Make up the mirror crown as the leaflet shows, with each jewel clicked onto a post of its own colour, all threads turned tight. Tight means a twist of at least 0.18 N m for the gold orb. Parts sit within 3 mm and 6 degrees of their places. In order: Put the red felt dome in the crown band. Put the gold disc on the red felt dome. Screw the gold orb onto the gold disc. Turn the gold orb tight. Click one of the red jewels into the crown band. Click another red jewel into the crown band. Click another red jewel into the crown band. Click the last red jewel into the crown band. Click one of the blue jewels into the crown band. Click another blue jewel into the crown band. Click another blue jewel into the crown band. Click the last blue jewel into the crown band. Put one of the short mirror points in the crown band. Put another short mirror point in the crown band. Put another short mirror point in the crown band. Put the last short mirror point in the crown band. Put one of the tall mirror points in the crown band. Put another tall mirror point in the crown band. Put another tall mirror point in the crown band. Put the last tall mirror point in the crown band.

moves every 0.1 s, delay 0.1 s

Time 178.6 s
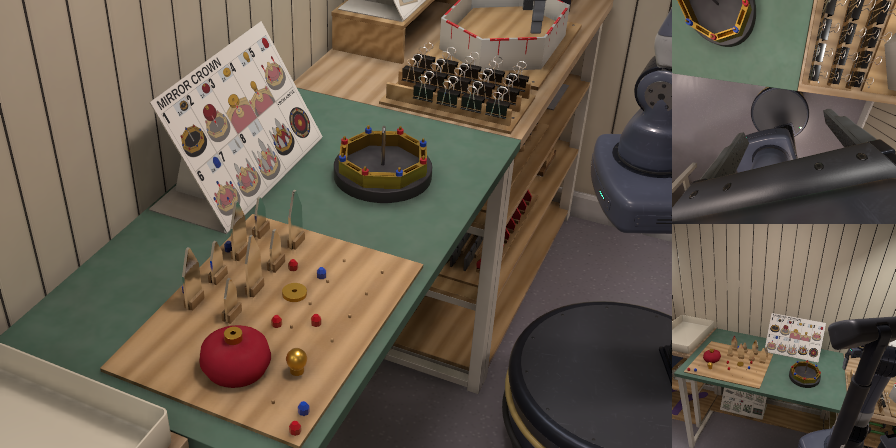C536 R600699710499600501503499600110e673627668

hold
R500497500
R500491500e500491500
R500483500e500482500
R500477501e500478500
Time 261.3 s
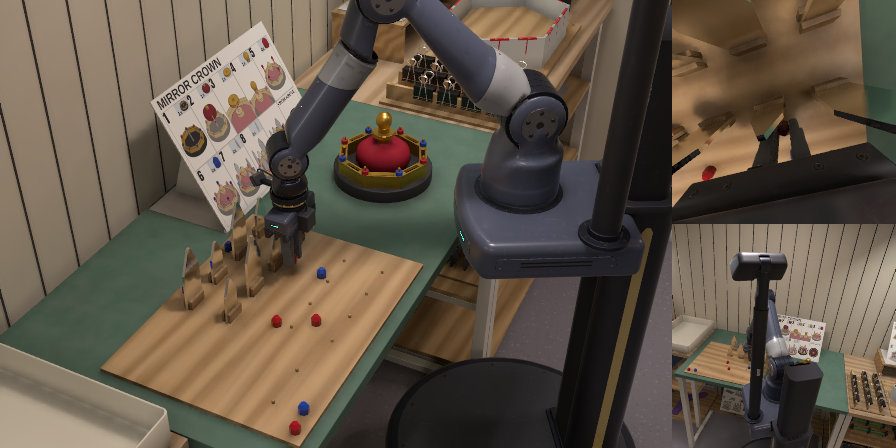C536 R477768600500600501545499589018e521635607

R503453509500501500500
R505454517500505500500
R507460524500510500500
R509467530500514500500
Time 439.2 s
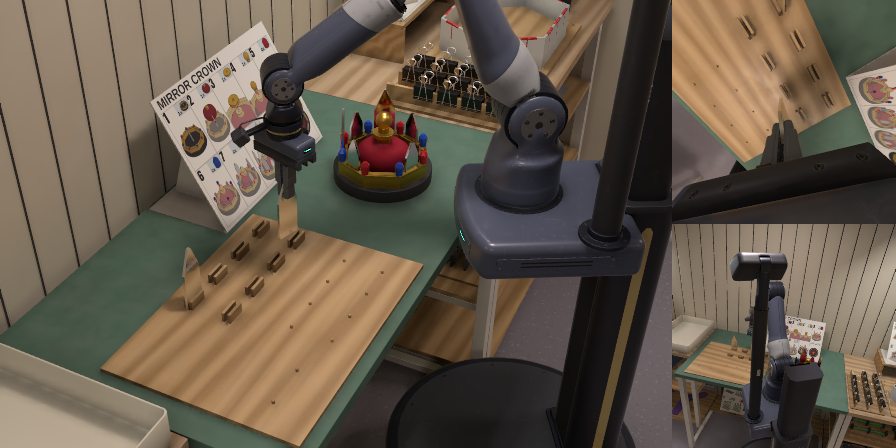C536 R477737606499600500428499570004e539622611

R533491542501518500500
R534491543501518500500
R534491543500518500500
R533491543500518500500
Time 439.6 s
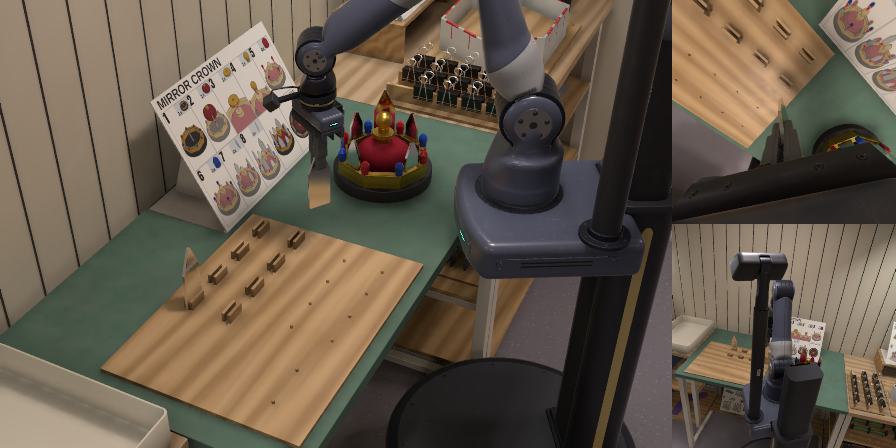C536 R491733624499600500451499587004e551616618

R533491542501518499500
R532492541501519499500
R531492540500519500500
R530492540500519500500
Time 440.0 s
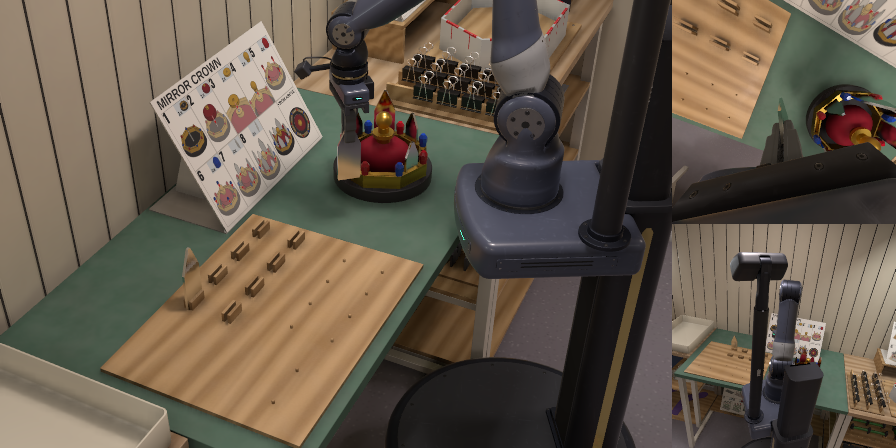C536 R508729645499600500481500598004e566611624

R529494538501518499500
R528499537501516499500
R525505533500513500500
R517511523500507500500
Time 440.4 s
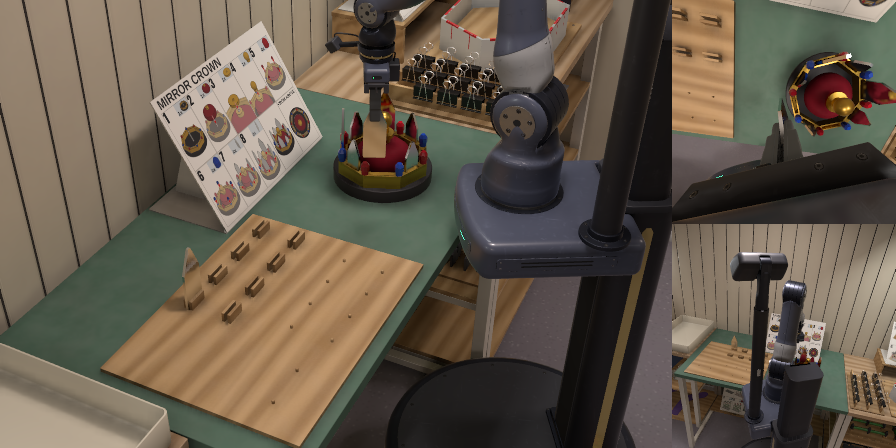C536 R519728659499600500503500600004e570611625

R509515512
R503515505501500499500
R500511501
R500506500
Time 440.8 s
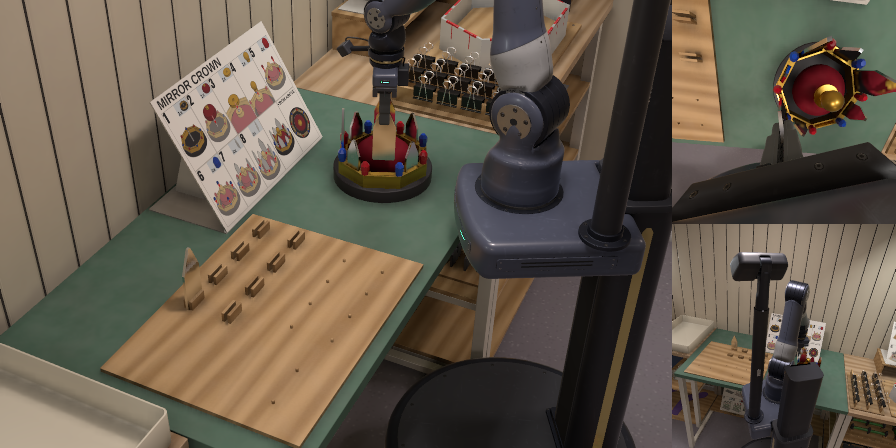C536 R522734663500600501507499600004e567612630

hold
R500500500
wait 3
R500500500
R499501500
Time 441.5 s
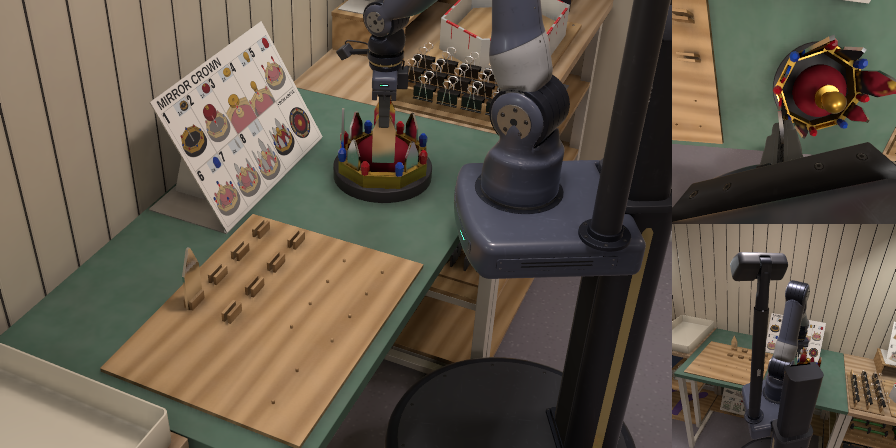C536 R522735663500600501507499600004e567612630

hold
hold
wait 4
R500503498
R500506497
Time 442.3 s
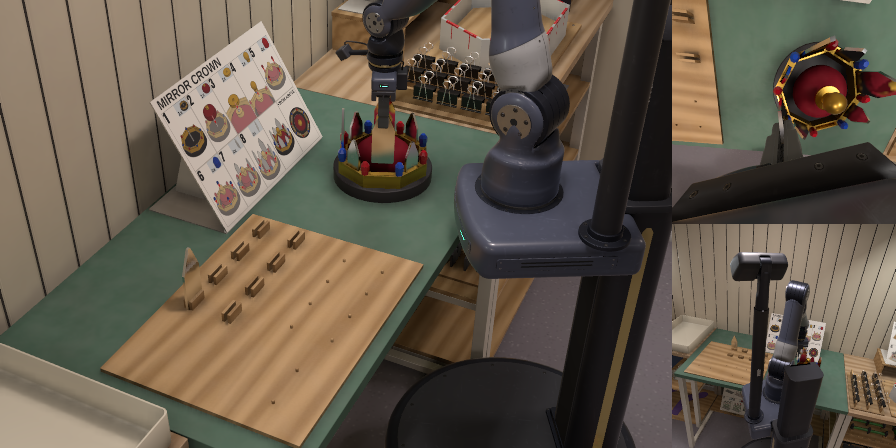C536 R522735663500600501507499600004e566612630

R500509498
R500510500
R500511501
R501512500
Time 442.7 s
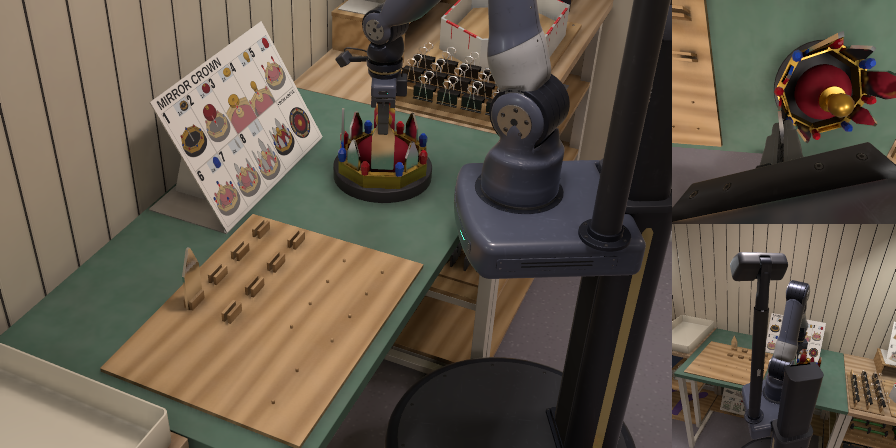C536 R522739663500600501507499600004e563613632

R501513500
R500513500
R500511500
R501509500
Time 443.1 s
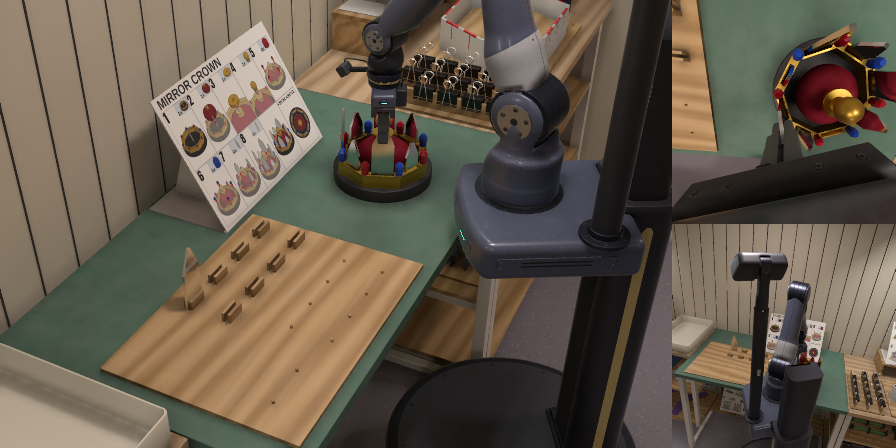C536 R522745663500600501507499600004e558615636

R501505500
hold
hold
R500500499500499500516
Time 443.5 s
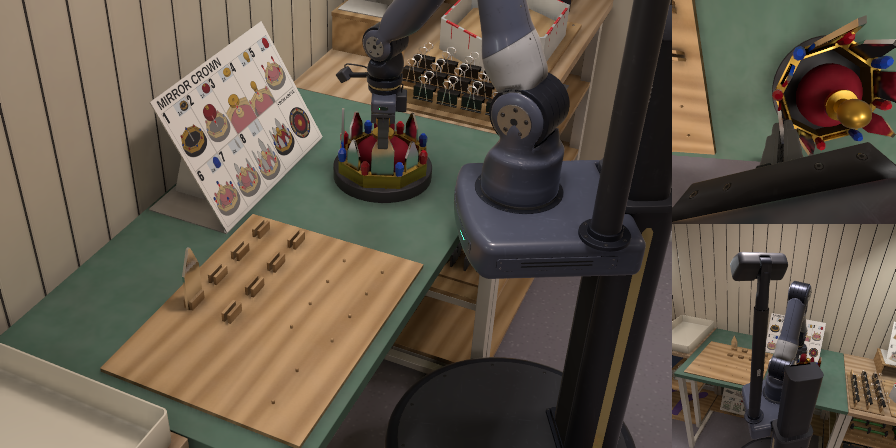C536 R522747663500600501507499600004e557616637

hold
R500500500
hold
hold
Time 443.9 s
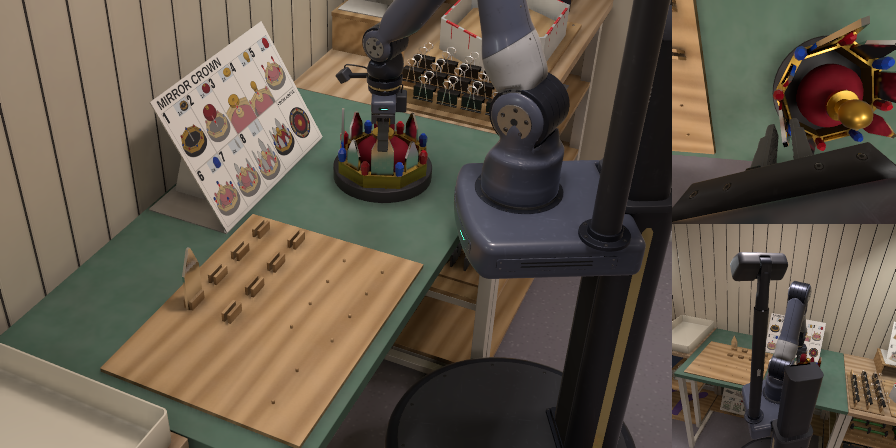C536 R522747663500600501506499600020e557616637

hold
hold
hold
R501494500
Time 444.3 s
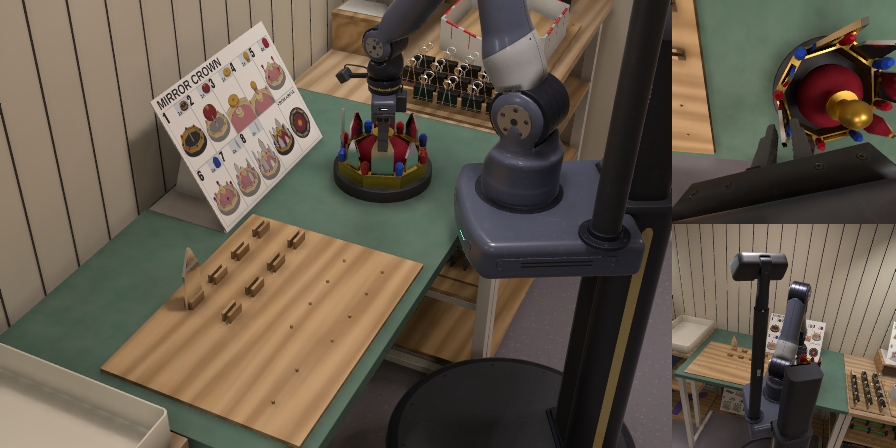C536 R522747663500600501506499600020e557616637

R500487500
R499476499
R496467496
R489464489500498500500
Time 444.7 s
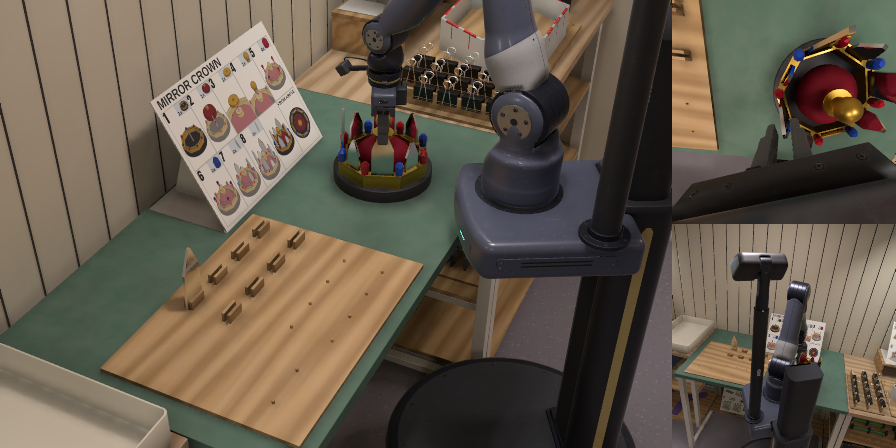C536 R522739662500600501506499600020e565612631

R481466481500494500504
R473478473500490500500
R466490466500486500500
R462498463499484500500
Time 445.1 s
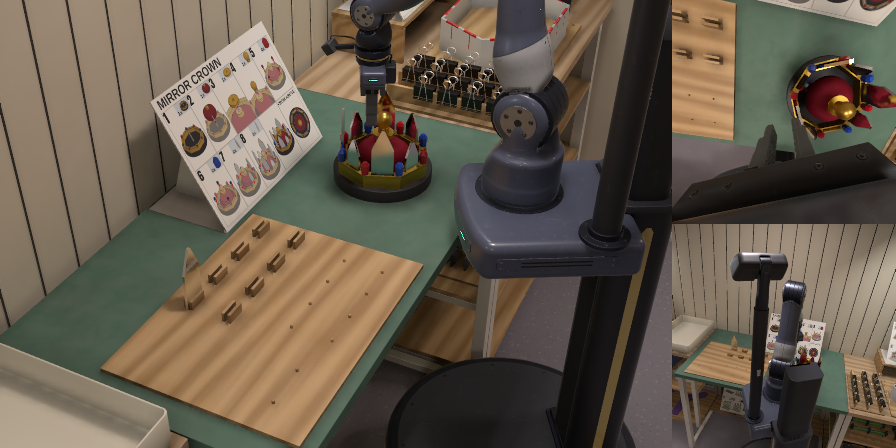C536 R514728654499600501498499600024e568611625

R462502463499484500500
R462503463500485500500
R461503461500485500500
R462503462499485500500
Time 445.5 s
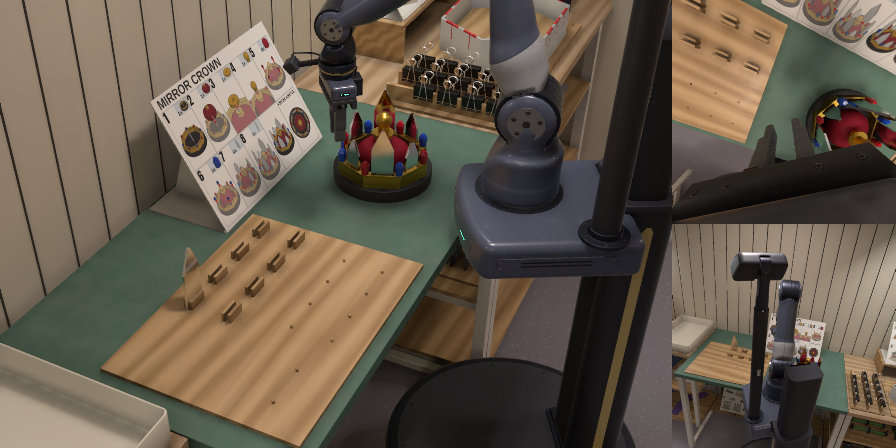C536 R495727636500600502471498596024e556614622

R461503462499485500500
R462503462499485500500
R462503462499485501500
R461503462499485501500
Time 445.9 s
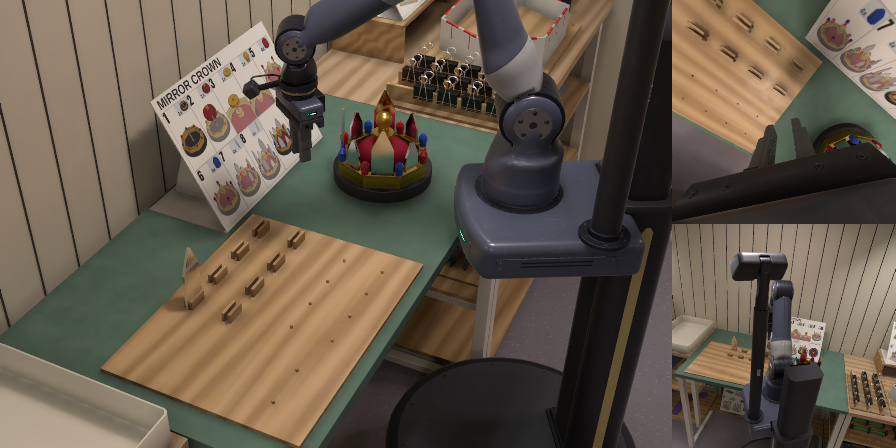C536 R477729619500600501450499587024e543619616

R462503463500486500500
R461503462500486500500
R461502462499485501500
R462502462499484501500
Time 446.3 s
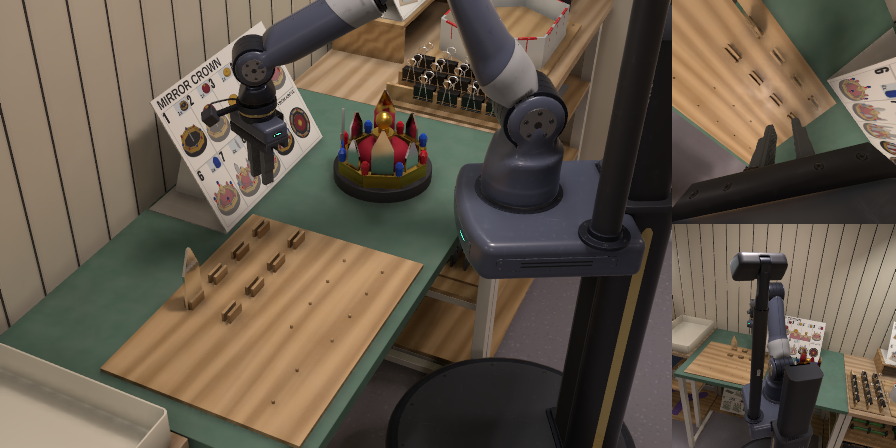C536 R462730604500600501435499576024e533625611

R463502462500484500500
R463503462500484500500
R463505464499484501500
R467510468499487501500
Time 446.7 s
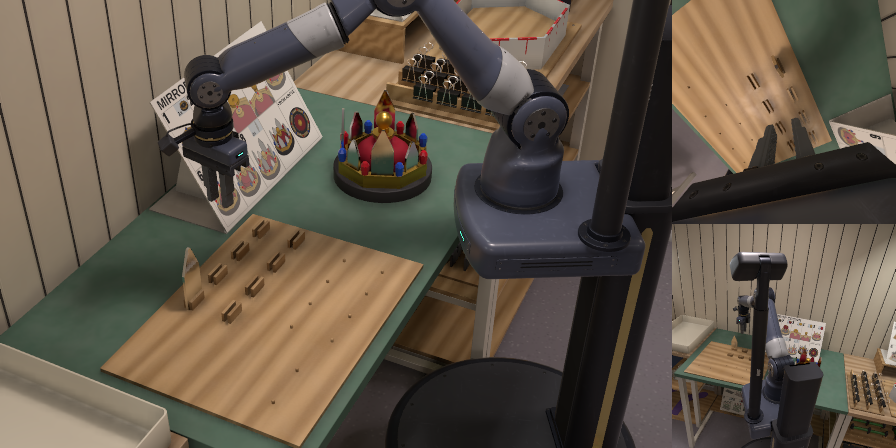C536 R445731587500600501418500558024e520637603

R475515475500492500500
R485517484500496500500
R494516494
R499513500499500501500
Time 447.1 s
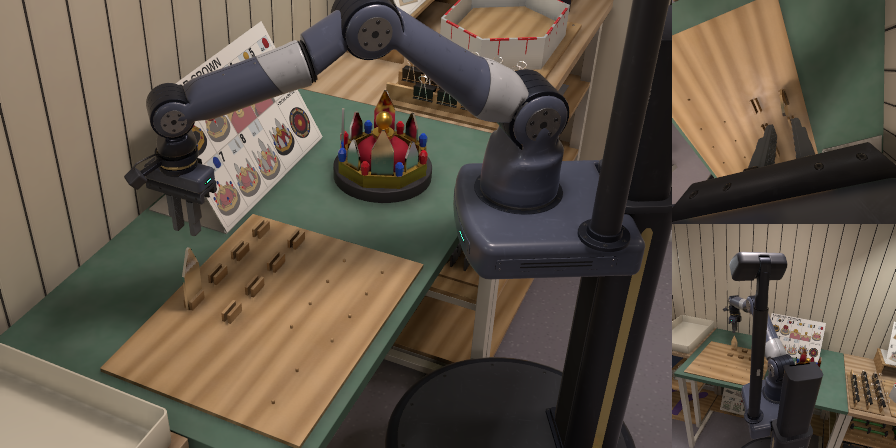C536 R433737575501600501411500545024e511651596

R501511501
R501506501
hold
hold
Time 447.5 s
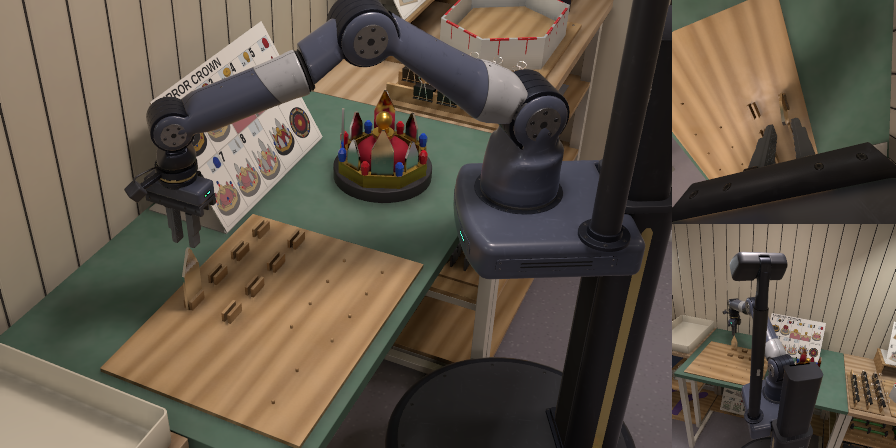C536 R433742575500600501411500545024e509653596

hold
hold
hold
R501498502
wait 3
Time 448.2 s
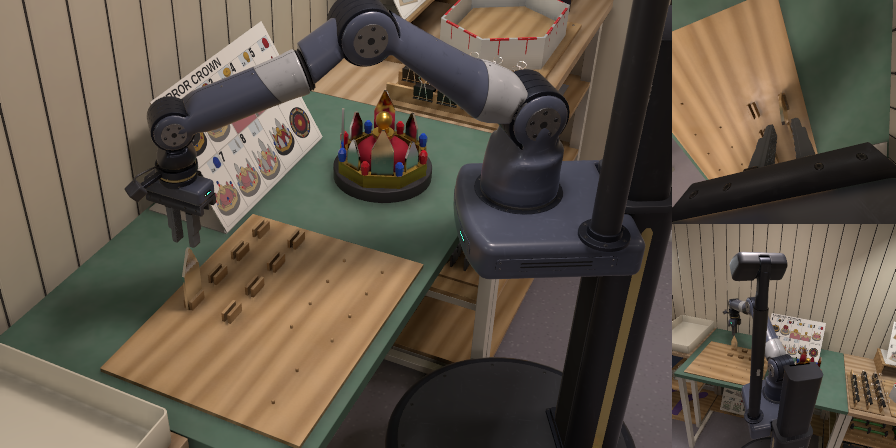C536 R433742575500600501411500545024e509653596

R501503500
R501508500500499500500
R501514501
R501518501
R501520501
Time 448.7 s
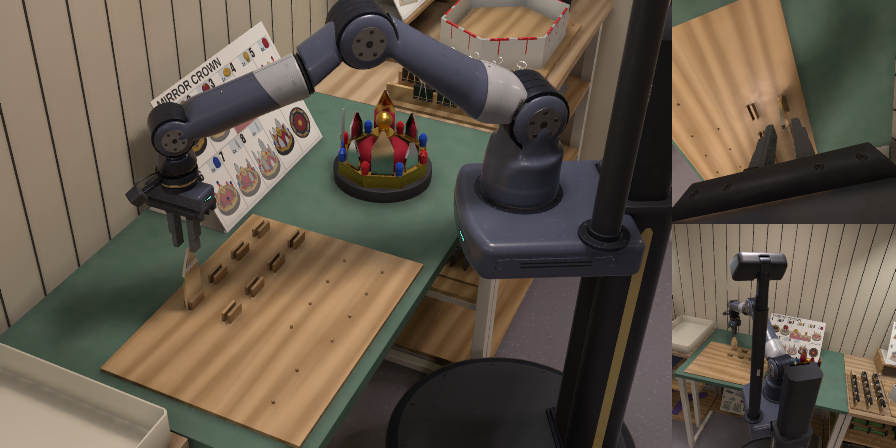C536 R433747575500600501410500545024e508655595

R501518501
R501514501
R501509501
hold
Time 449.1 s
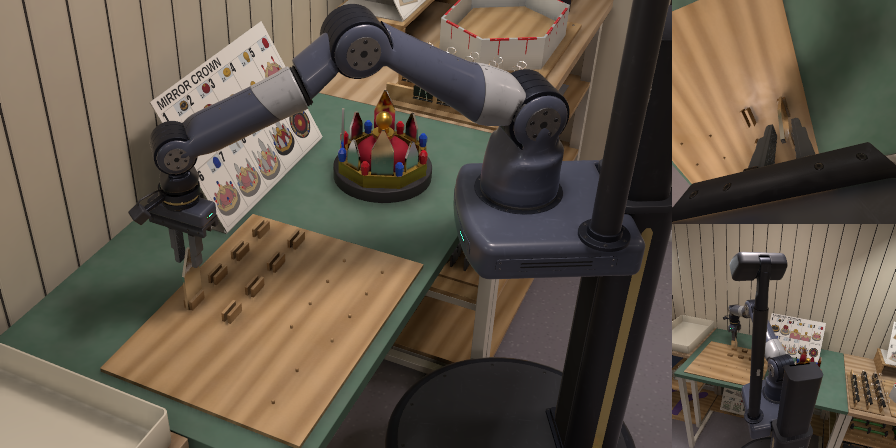C536 R433754575500600501410500545024e507658595

R501500501
R500499501500499501476
hold
R501499500500500500500
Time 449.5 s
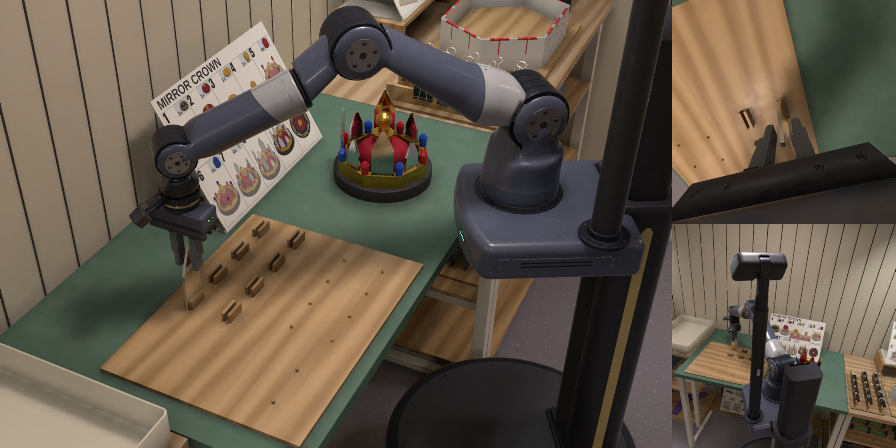C536 R433755575500600501410499544022e506658595

hold
R501499501
hold
hold
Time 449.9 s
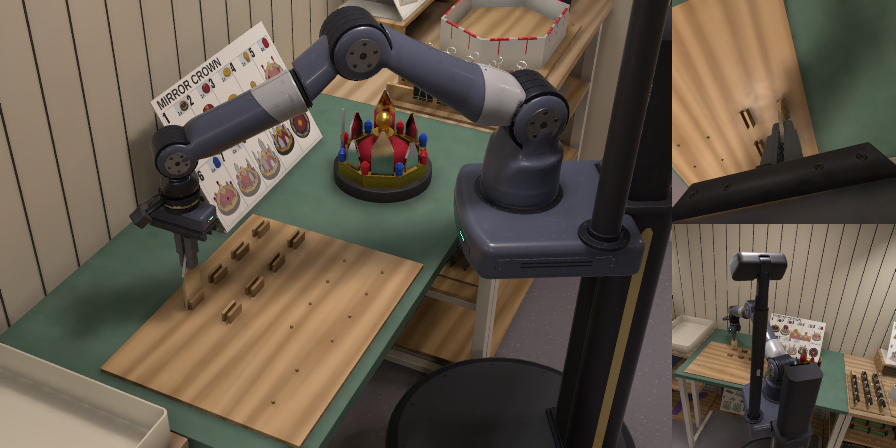C536 R433755575500600501410499544004e506658595

hold
R501493501
R501487501
R502478502
R505471505
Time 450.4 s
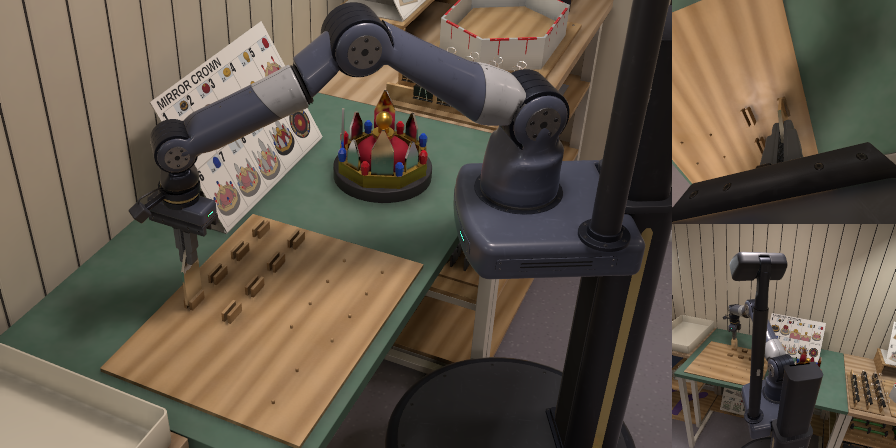C536 R433751575500600501410499544004e507657595

R515469514500499500500
R525471525500498500500
R532476532500497500500
R537481535500496499500
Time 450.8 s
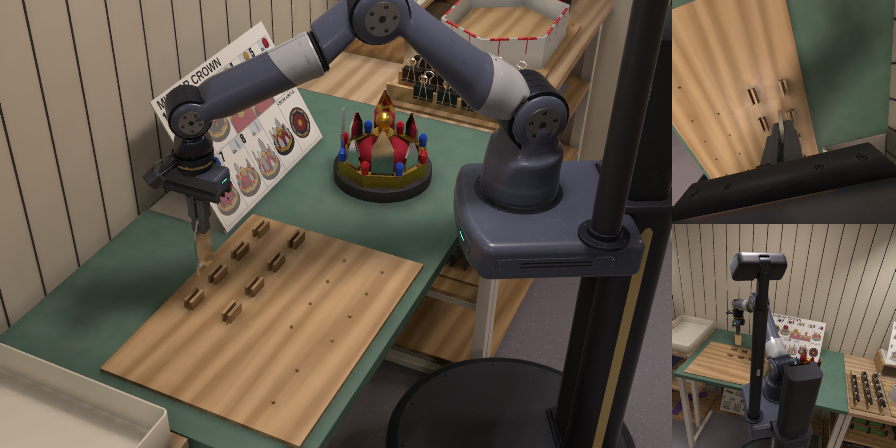C536 R443737585499600501409499542004e517641601

R538484537500496499500
R539485538500496500500
R539485537500496500500
R538485536500496499500
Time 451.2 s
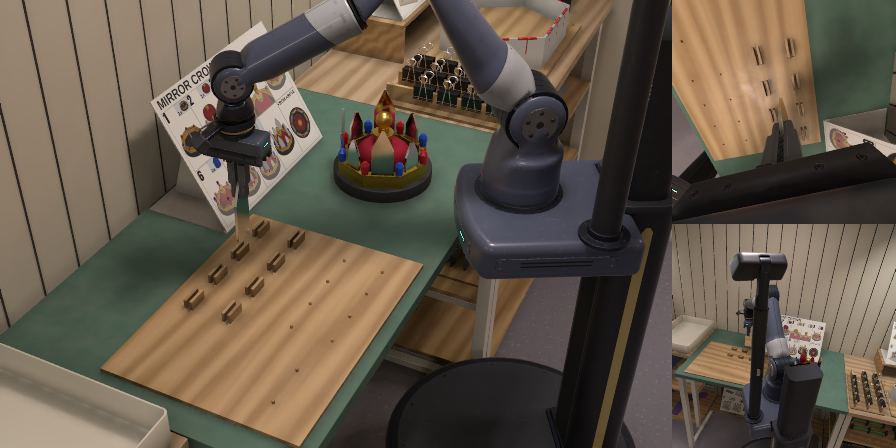C536 R459731601499600500407499536004e531627610

R539485537500496499500
R538485537501496500500
R538484537501496500500
R538485537500496499500
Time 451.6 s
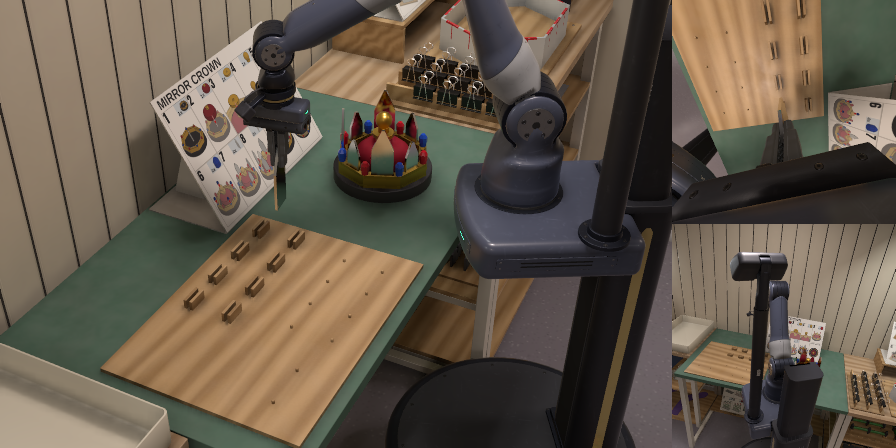C536 R476724617499600501405499530004e546617617

R538485538500497499500
R538485538500497500500
R538485537500496500500
R538485536501496499500
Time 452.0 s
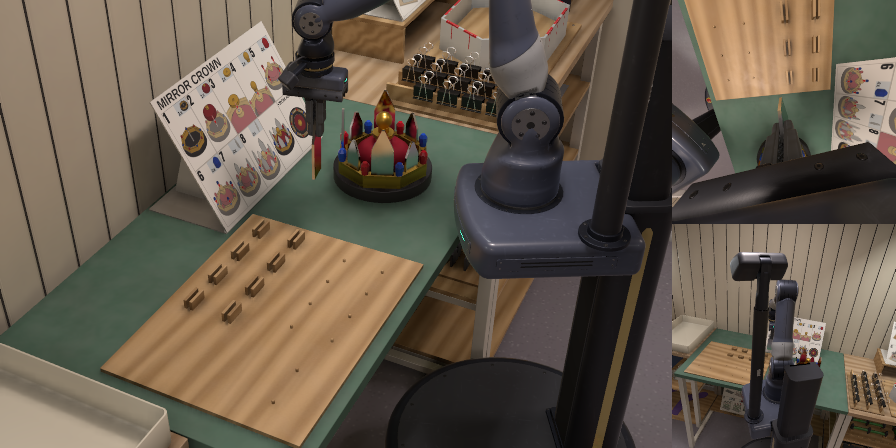C536 R493718633499600500403499525004e563612621

R537485536501496499500
R538485538500496499500
R538486538500496500500
R537488537501496500500
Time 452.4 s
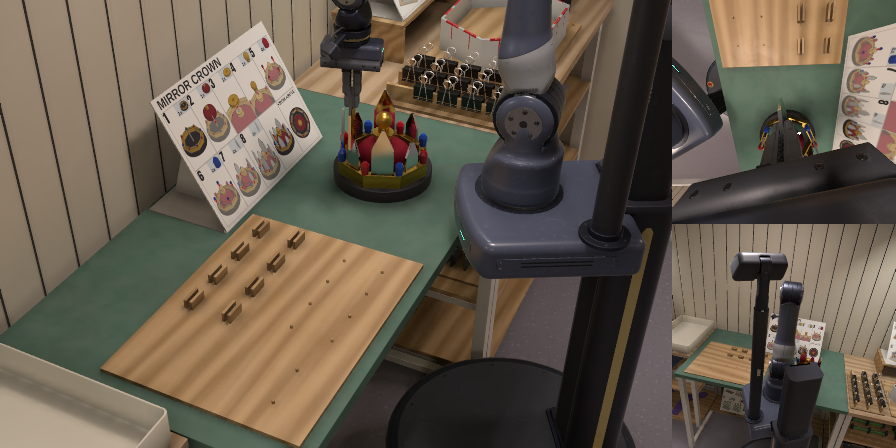C536 R510712649499600500402499519004e577610620

R537492538501496499500
R538499538500496499500
R537507538500496499500
R537514537501496500500
